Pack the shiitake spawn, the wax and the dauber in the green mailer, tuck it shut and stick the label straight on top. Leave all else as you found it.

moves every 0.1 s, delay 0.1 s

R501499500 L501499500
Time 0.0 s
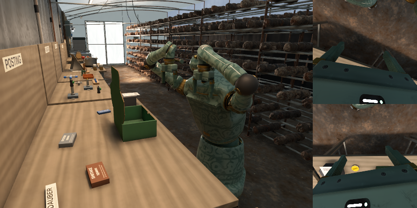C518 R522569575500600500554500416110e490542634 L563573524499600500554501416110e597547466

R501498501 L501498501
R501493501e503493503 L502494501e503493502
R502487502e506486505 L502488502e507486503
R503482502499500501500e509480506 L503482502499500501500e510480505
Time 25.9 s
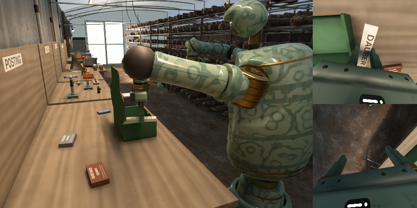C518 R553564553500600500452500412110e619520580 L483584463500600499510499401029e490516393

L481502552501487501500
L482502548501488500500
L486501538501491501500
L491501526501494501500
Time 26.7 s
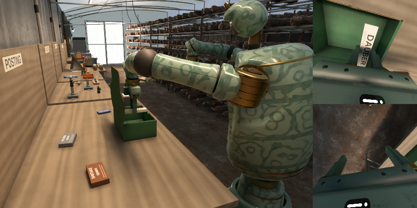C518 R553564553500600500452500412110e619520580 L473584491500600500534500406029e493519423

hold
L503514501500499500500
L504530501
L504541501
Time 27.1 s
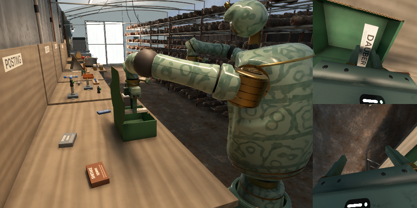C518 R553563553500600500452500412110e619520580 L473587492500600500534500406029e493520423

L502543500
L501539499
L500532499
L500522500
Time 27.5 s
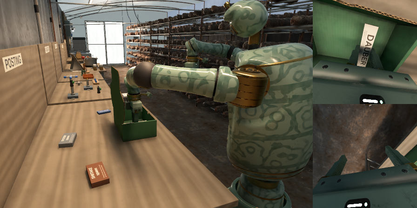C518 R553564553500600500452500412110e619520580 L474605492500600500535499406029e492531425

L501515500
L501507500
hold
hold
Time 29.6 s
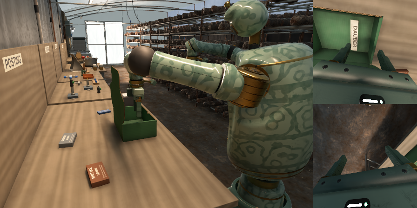C518 R553564553500600500452500412110e619520580 L479584478500600501521501402075e490516407

L521500448499514499500
L521500448499514499500
L520500448499515499500
L517500448500516499500
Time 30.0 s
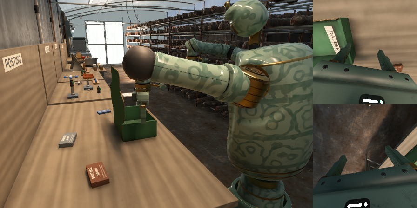C518 R553564553500600500452500412110e619520580 L488583457500600500501500400075e490516385

L509501451500517499500
L500501454499518499500
L489501460499519500500
L481500466499519500500
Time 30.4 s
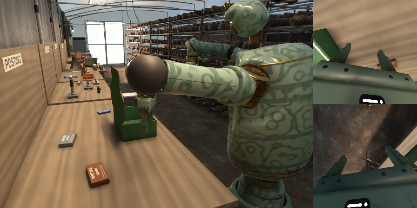C518 R553563553500600500452500412110e619520580 L491584436500600501476501403075e496520364

L474501470499519499500
L469501474500518499500
L466501477500518500500
L465501477500518501500
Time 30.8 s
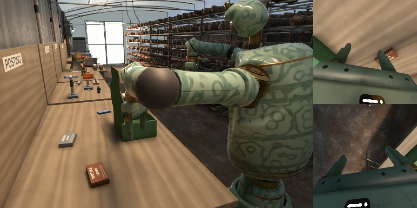C518 R553564553500600500452500412110e619520580 L480584423501600501450501413075e501525353

L466501478500518501500
L466501477499519500500
L465502477499519500500
L465505478500518501500
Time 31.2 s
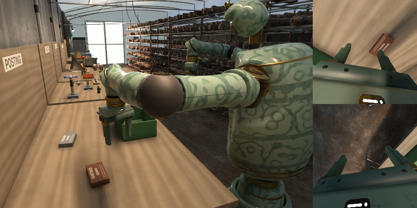C518 R553563553500600500452500412110e619520580 L465584413501600500428501431075e503528351

L468514480500517501500
L473528482500514501500
L482536488500510501500e496509505
L493536495
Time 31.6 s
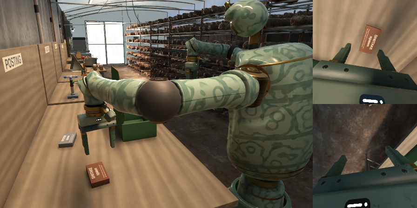C518 R553563553500600500452500412110e619520580 L451591404501600500413501450075e501531352

L499526500
L501512500
hold
hold
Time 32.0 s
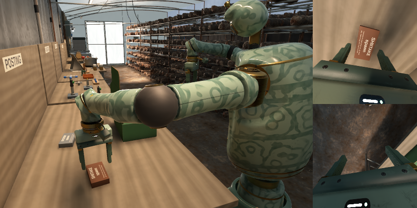C518 R553564553500600500452500412110e619520580 L449602403500600500411500454075e501534353

hold
L499511500500501500500
L498522500
L499524500
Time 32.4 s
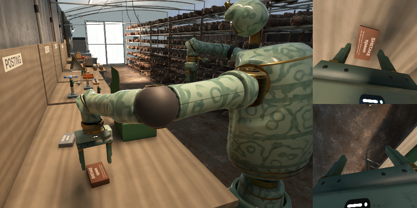C518 R553563553500600500452500412110e619520580 L449604403500600500411500454075e500534354

L500520500
L501512500
hold
hold
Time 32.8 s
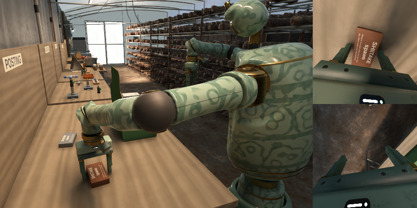C518 R553564553500600500452500412110e619520580 L449612403500600500411500455075e500538355

L500499500
L500499500500500500497
hold
hold
L500499500500500500497
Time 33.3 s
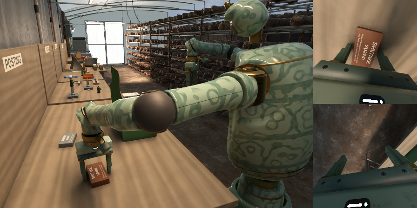C518 R553564553500600500452500412110e619520580 L449612403500600500411500455072e500538355

hold
L501500500500500500497
L501500500
L500500500500500500497
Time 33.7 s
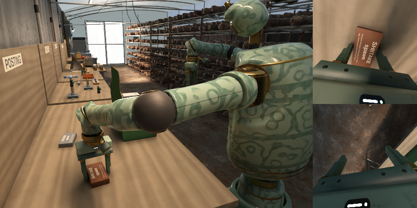C518 R553564553500600500452500412110e619520580 L449612403500600500411500455066e499538355

L500499500
L501499500500500500497
hold
L500499499500500500497
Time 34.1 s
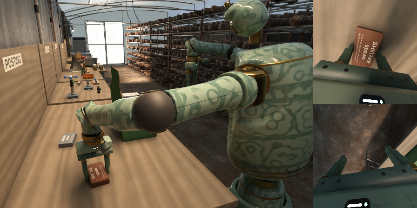C518 R553564553500600500452500412110e619520580 L449612403500600500411500455060e499538355

hold
L500500500500500500497
hold
L501500500500500500497
L501497500
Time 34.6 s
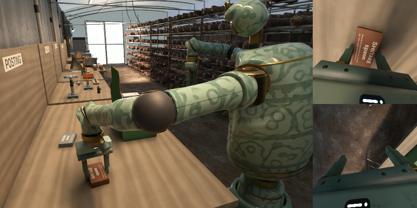C518 R553564553500600500452500412110e619520580 L449612403500600500411500455057e499538355

L500482500
L500465500
L502454501500500500497
L504450503500499500500
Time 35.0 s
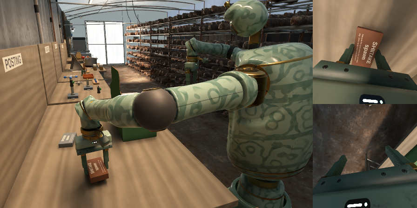C518 R553564553500600500452500412110e619520580 L449605403500600500411500455057e500535354

L514454509500497500500
L526463516500494500500
L536478522500491500500
L542490527500489499500e502490498
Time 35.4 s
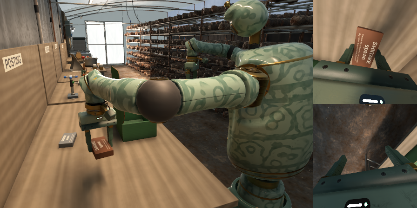C518 R553564553500600500452500412110e619520580 L455586407499600500413500450057e502529351

L545497528500489499500
L546498529500489499500
L546499529500489499500
L545499530500489499500
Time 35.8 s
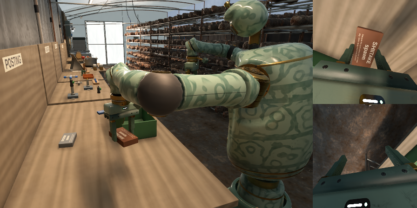C518 R553564553500600500452500412110e619520580 L473583418499600500422500437057e502526352

L542499534500489499500
L537499538500489499500
L531499543500490500500
L524498547500491500500
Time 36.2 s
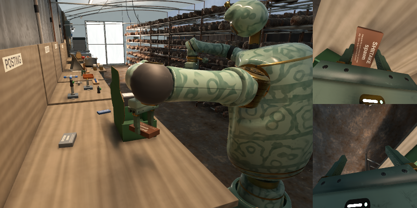C518 R553563553500600500452500412110e619520580 L490583433500600500434500425057e497522361

L516498551500491499500
L510498553501492499500
L507498553501493500500
L506498553501494500500
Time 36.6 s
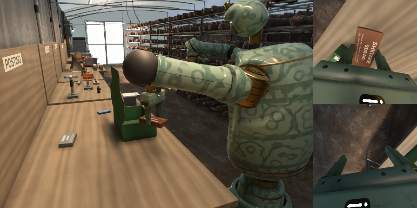C518 R553564553500600500452500412110e619520580 L498582454500600499444500417057e490517383

L505498553501494500500
L505498553501493500500
L506498554501493501500
L506498551500494501500
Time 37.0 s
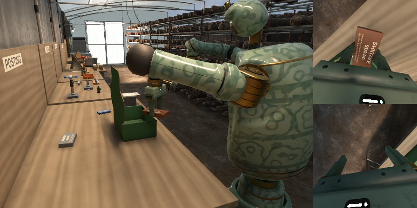C518 R553564553500600500452500412110e619520580 L500581477500600500452500412057e490514406

L504498544501495500500
L503499535501496500500
L502499519
hold
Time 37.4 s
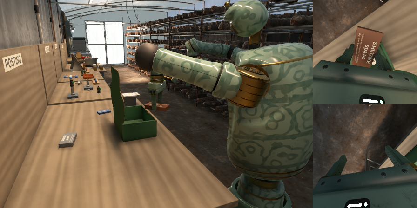C518 R553564553500600500452500412110e619520580 L502581495500600499459500409057e495514424

hold
L500500500
R501499500
R501494500e501494499 L501494500e503492500
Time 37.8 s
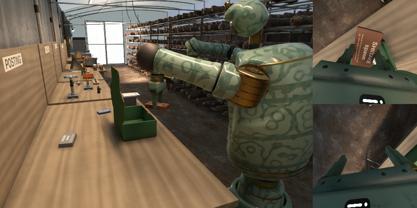C518 R553564553500600500452500412110e619520580 L502581497500600500459500409057e495515426

R501486499e503484497 L501485499e505485499
R502478498e503477496 L502477499501500501500e507480498
R502473499501500501500e503474495 L502474499e508478498
R500473500e503472495 L500473500e508477499
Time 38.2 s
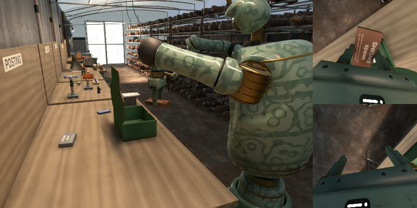C518 R553558553500600500452500412110e620514579 L502575497500600500459500409057e497509425

R500477499500500500500e502475495 L500477500e508480500
R500479500e502476496 L500479500e507481500
R500479500e502475496 L500479500e507481500
R500480500e502476496 L501480499e506483500
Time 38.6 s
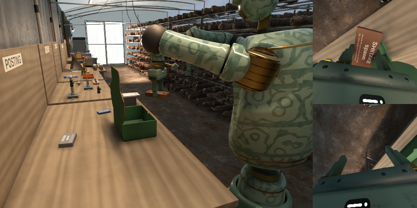C518 R553547553500600500452500412110e621503577 L502564497499600501459500409057e500500425

R500486500e501480497 L500486499e505487501
Re500488498 Le502494501
hold
hold
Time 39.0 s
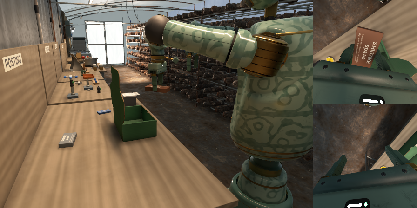C518 R553541553500600500452500412110e621494575 L502559497499600501459500409057e502494425

R500498500500500500500 L500497500500500500500
hold
hold
L500499500 B501496504
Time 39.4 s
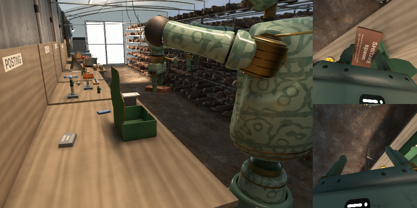C518 R553542553500600500452500412110e621495575 L502559497500600500459500409057e502494425

B504489512
B508480521
B511471530
B514464538
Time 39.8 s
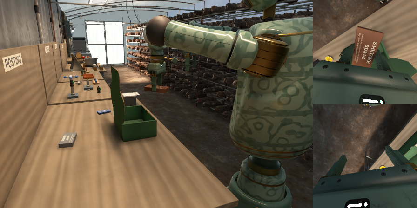C518 R550541555500600500455500411110e617495580 L501559497500600501462500407057e504494426

B517458546
B520451552
B523445559
B525442563
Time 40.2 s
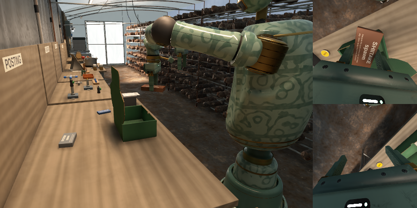C518 R537541565500600500467500405110e600495599 L496559501500600501475500403057e508494430

B526439566
B527436568
B527436569
B527437568
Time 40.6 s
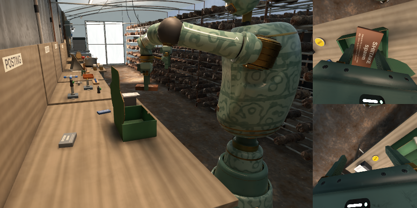C518 R515542576500600500487500401110e571495621 L488559505500600500495500400057e514494438

B526438567
B525441564
B524443561
B522448556
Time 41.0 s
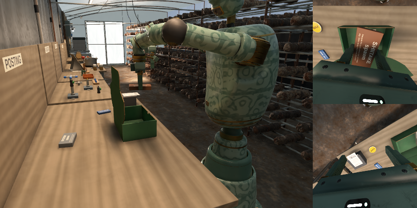C518 R491542582500600500507500400110e537495637 L479559507500600500515500401057e518494447

B519454549
B515462541
B512469533
B509476525
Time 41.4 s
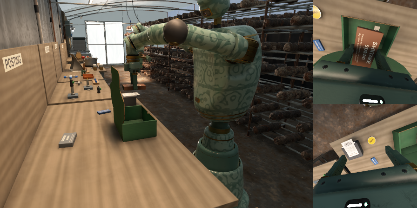C518 R472542584500600500522500402110e510495645 L471559508500600500530500404057e519494454

B505485516
B502493507
hold
hold
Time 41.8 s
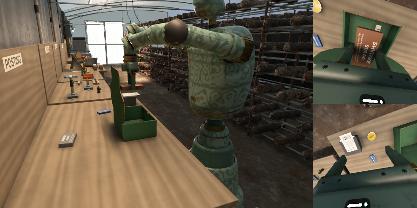C518 R466542584500600500527500404110e500495647 L469559508500600500535500406057e520494456

hold
hold
hold
hold
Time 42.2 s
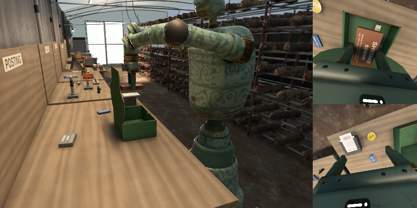C518 R466542583500600500527500404110e500495647 L469559508500600500535500406057e520494456

L499516502
L496533505
L494544508
L494546508
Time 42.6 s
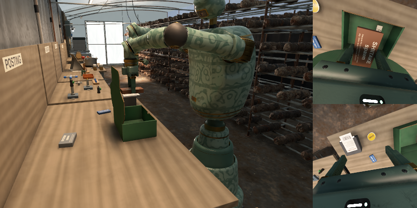C518 R467542583500600500527500404110e500495647 L469566509500600500535500406057e518499458

L496539506
L497530504
L498516503
L499505501500500500500
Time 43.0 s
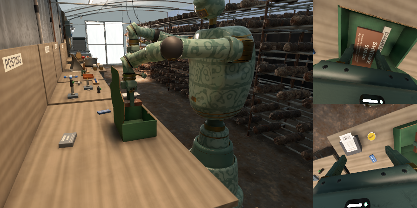C518 R467542583500600500527500404110e500494647 L466583512500600500535500406057e516510462

hold
L501499500
L501501500
L501514499
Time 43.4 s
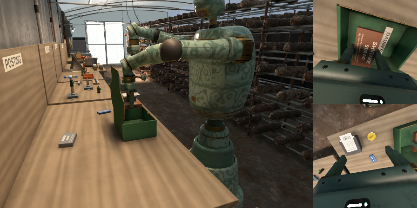C518 R467542583500600500527500404110e500494647 L466585512500600500535500406057e516511463

L501529499
L501540499
L501543500
L502539499
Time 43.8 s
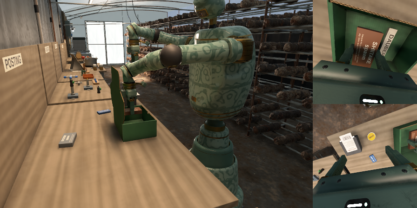C518 R467542583500600500527500404110e500495647 L466596511500600500535500406057e516518464

L502531499
L501522500
L500515500
L500507500
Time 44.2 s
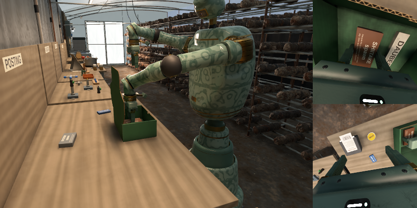C518 R467542583500600500527500404110e500494647 L466610511500600500535500406057e516528467

L501502500
hold
hold
R500500500500500500465 L501501500500500500514
hold
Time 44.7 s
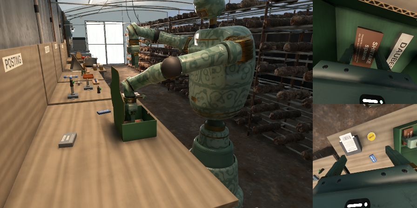C518 R467542583500600500527500404110e500495647 L466612511500600500535500406057e517529467

hold
R501499500
R501508498 L500489500
R500525494500499500500 L500473500
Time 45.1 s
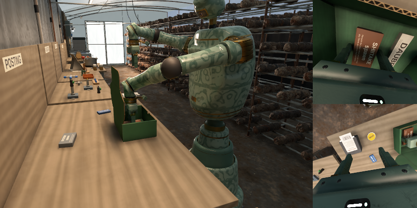C518 R466542583500600500527500404075e500495647 L466612511500600500535500406071e517529467

R499539491500498500500 L500460499e497471490
R498548489500498500500 L500451500e498465490
R498550489500498500500 L504452494e501466486
R499551489500497500500 L511457484
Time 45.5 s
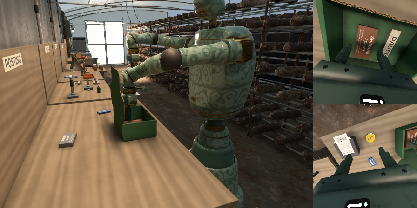C518 R466557580500600501529500404075e497502645 L466597511500600500535500406071e516519463

R499551488499497501500 L519468471500501499500
R498551488499498501500 L525483461500502499500
R498551489500498501500 L528493457
R498552490500498501500 L529497456500501499500
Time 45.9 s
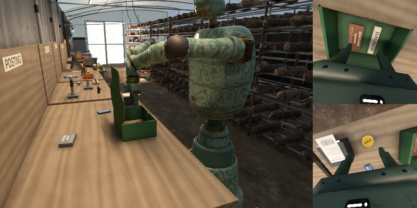C518 R464579575500600500532500405075e493513640 L473583500499600500533500406071e521508449

R499547493 L530497455500502499500
R500538497499499500500 L530497455
R501526499 L530496455500501499500
R501511500 L530496456500501499500
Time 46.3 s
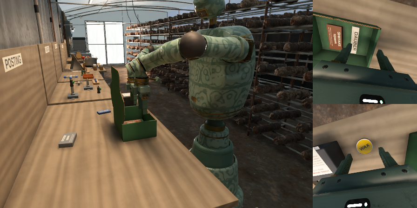C518 R463599572501600500534500406075e491523635 L485582481499600500531501405071e533506431

R500502500500500501500 L530497456500502499500
R500499500 L530497456
L530497455499501499500
L530497455499502500500
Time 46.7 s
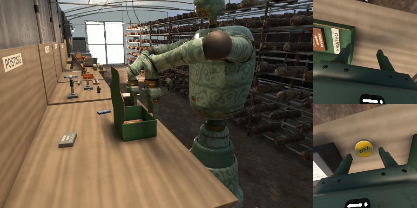C518 R464603571500600500534500406075e491525635 L497580462500600501529501404071e550505416

L527497460
L522497467500501499500
L514498478
L506500491
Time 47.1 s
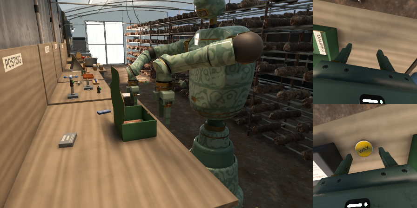C518 R464602571500600500534500406075e491525635 L508579445499600500527500404071e569507408

L502500498
hold
hold
R500511501
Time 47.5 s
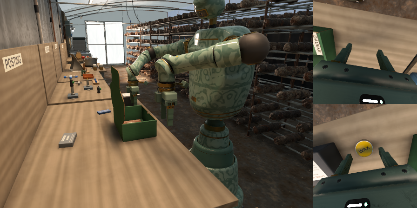C518 R464602571500600500534500406075e491525635 L510579442500600500527500404071e571507407

R499522502
R499525502
R500520501
R500512500
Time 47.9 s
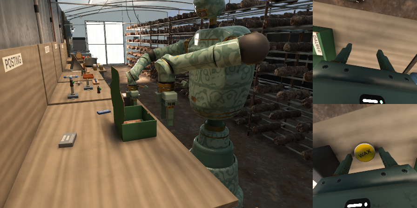C518 R463611572500600500534500406075e491529634 L510579442500600500527500404071e571507407

hold
hold
R501499500500500500495
hold
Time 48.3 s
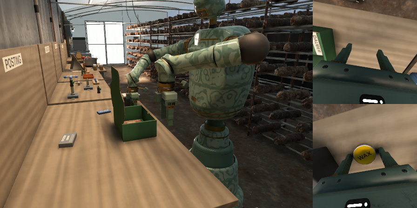C518 R463613572500600500534500406075e491531633 L510579442500600500527500404071e571507407

R500499501500500500495
hold
R500500500500500500495
hold
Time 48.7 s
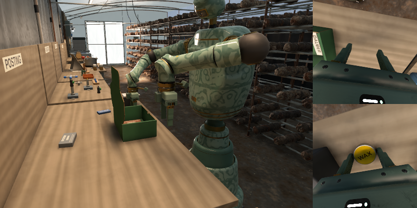C518 R463613572500600500534500406061e491530633 L510579442500600500527500404071e571507407

R501499500500500500495
hold
R500499500500500500495
R500500500
R500497500
